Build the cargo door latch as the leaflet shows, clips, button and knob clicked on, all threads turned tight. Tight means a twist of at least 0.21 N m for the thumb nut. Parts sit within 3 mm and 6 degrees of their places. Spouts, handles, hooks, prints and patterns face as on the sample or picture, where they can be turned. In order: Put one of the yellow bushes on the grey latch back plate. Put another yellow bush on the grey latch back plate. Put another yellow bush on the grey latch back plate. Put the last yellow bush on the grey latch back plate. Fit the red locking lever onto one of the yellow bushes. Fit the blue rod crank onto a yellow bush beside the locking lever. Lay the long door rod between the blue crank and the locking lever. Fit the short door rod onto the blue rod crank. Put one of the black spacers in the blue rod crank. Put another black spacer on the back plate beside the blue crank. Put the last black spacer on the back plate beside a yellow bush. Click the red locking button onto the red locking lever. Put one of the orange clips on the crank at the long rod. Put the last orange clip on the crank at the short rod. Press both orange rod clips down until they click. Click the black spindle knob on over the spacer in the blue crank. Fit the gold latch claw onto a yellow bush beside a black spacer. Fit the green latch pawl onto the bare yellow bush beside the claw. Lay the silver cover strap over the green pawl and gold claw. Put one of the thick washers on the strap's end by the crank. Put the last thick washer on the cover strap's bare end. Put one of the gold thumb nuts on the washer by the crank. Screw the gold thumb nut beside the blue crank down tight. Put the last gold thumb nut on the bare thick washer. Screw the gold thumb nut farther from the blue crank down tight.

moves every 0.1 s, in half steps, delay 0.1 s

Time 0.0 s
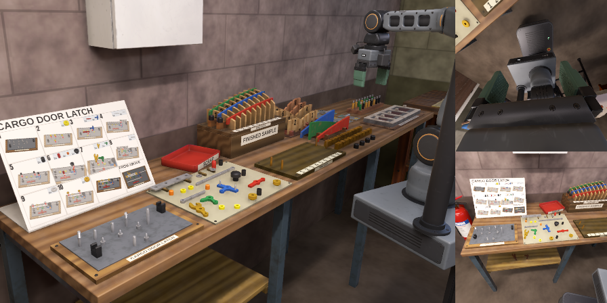C520 R620559589500600501586500551094e667513518

hold
B500500502
B500500507
B500500514
B500500522
B500500529
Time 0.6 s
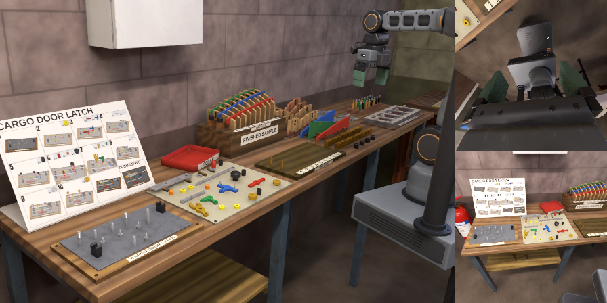C520 R619559588500600501584500553094e667513518

B500500535
B500500542
B500500547
R498500500 B500500554
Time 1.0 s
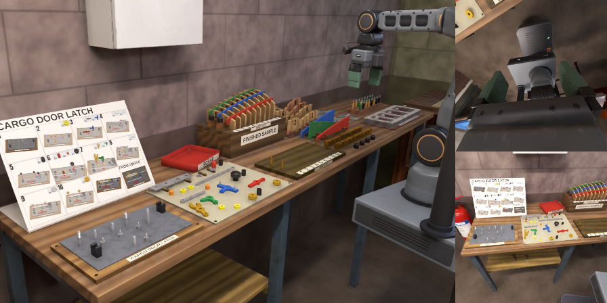C520 R612559582500600501578500562094e667513518

B500500559
B500500564
B500500568
B500500573
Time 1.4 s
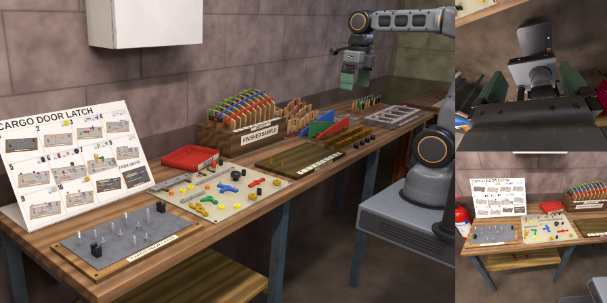C520 R601559572500600500566500575094e667513519

B500500578
R500500498 B500500580
B500500583
B500500586
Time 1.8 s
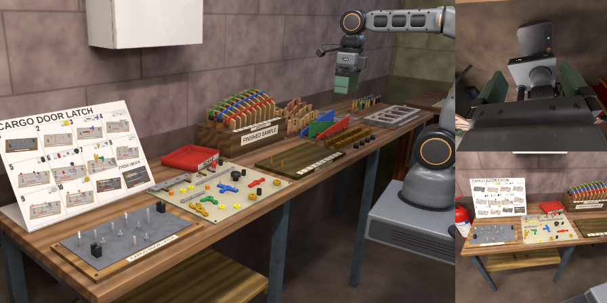C520 R591559556500600500548500588094e667513519

B500500588
B500500588
B500500589
B500500589
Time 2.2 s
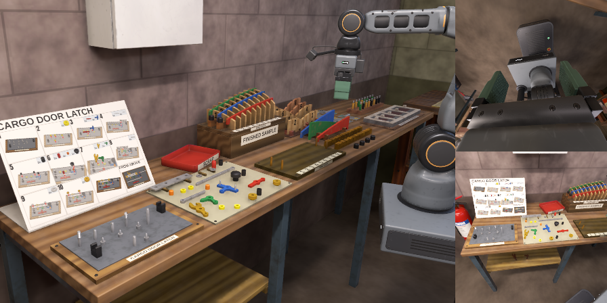C520 R584559536499600500524500597094e667513519

B500500590
B500500588
B500500586
B500500582
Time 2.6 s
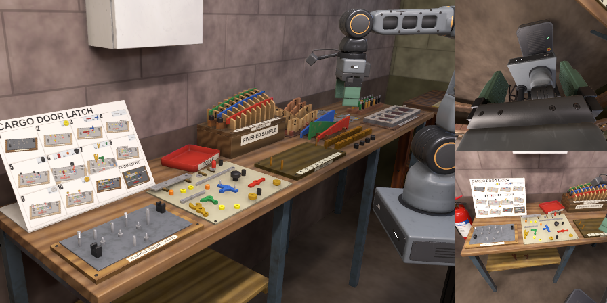C520 R582559515499600500499500600094e667513520

B500500579
B500500577
B500500573
B500500569
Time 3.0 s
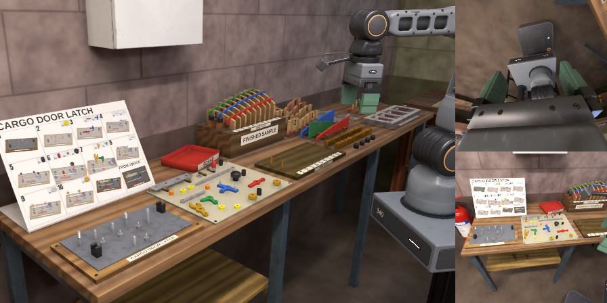C520 R586559496499600500476500597094e667513520

B500500564
B500500558
R500500502 B500500551
B500500546
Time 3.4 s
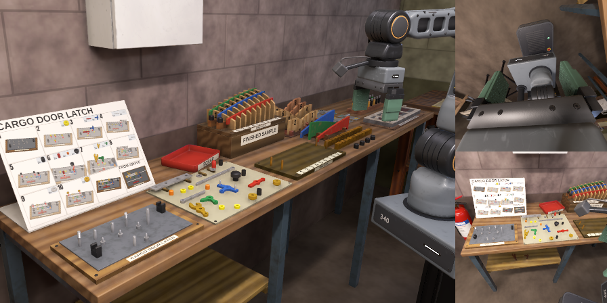C520 R591559482499600500459500591094e666513520

B500500540
B500500533
B500500527
B500500520
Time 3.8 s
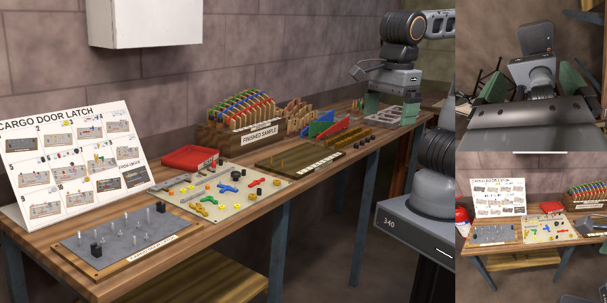C520 R595559474499600500449500586094e666513520

B500500512
R498500502 B500500505
B505500501
B513500500
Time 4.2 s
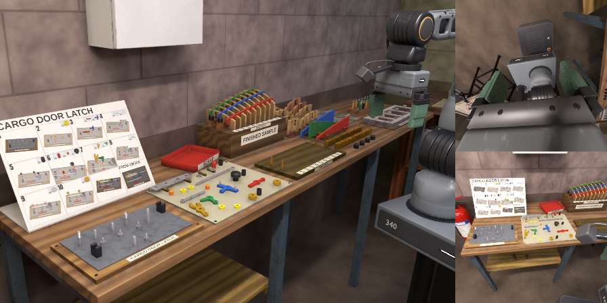C520 R597559472499600500447500585094e666513520

B524500500
B534500499
B544500499
B552500500
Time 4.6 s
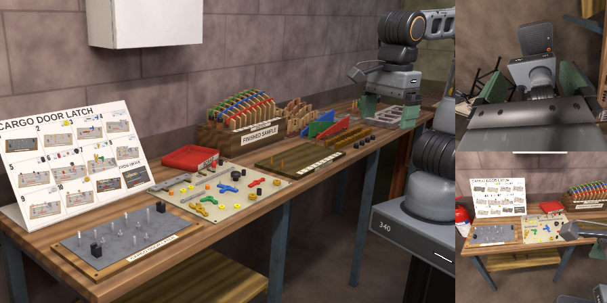C520 R587559466499600500447500585094e655513513

B559500500
B565500500
B569500500
B569500500
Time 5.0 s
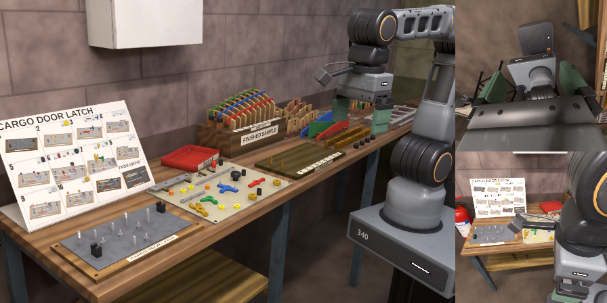C520 R566559453499600500447500585094e632513499

B570500500
B569500500
B567500500
B562500500
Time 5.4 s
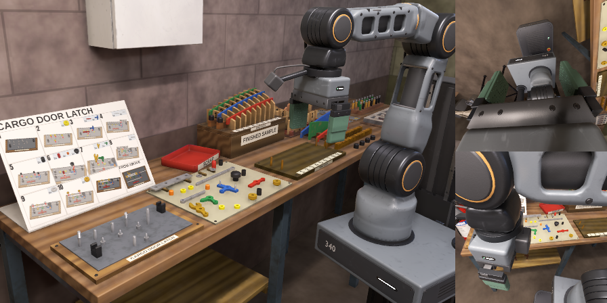C520 R541559438499600500447500585094e608513484

B556500500
B547500500
B539500500
B530500500
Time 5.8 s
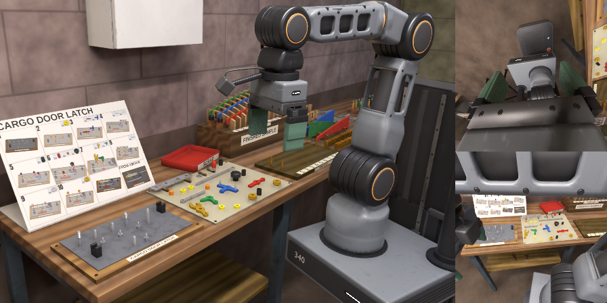C520 R522559426500600500447500585094e590513473

B519500500
B509500500
B502500496
B499500487
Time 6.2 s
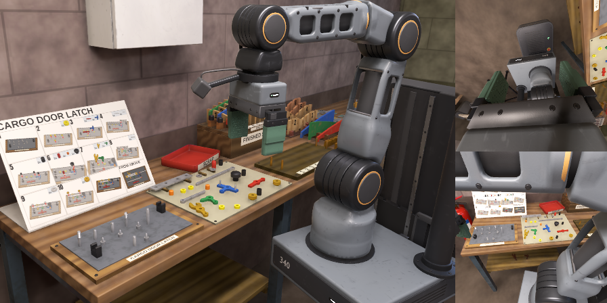C520 R516559422500600500447500585094e586513470

B499500476
B500500465
B500500456
B500500447
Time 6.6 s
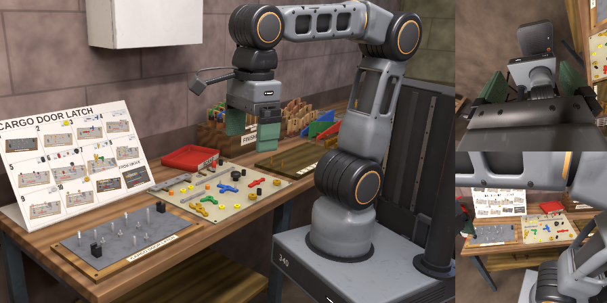C520 R513559428499600500453500588094e586513470

B500500441
B500500434
R498500502 B500500427
B500500423
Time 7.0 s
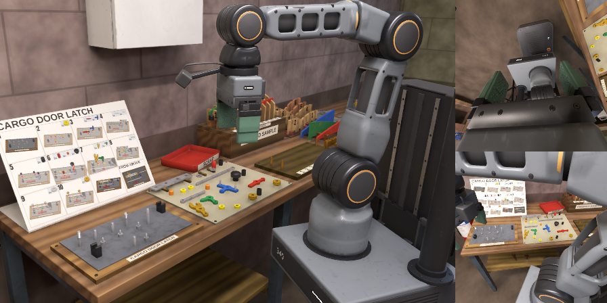C520 R507559441499600500470500595094e586513470

B500500419
B500500417
B500500415
B500500415
